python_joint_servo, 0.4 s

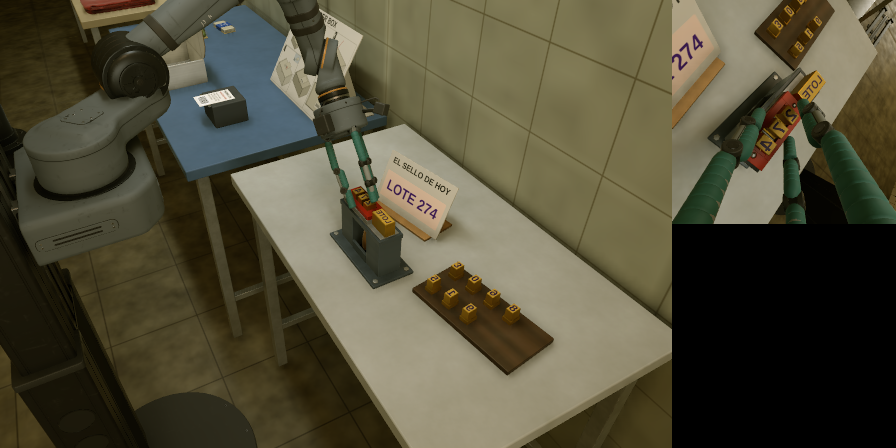R joints -42 38 54 106 130 -49 72, 545 -43 944, 2 -60 -80, 1 -80 60, 49. Torso joints 866. Base. Camera 100 -821 1601, 34 70 -63, 89 -45 -3
arm.servo_j([-0.734, 0.657, 0.934, 1.850, 2.271, -0.854, 1.258])
arm.gripper.move(0.049)
torso.move(0.866)
base.move(0.000, 0.000, 0.000)

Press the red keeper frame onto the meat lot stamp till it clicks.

arm.servo_j([-0.730, 0.656, 0.966, 1.836, 2.253, -0.839, 1.274])
arm.gripper.move(0.010)
torso.move(0.865)
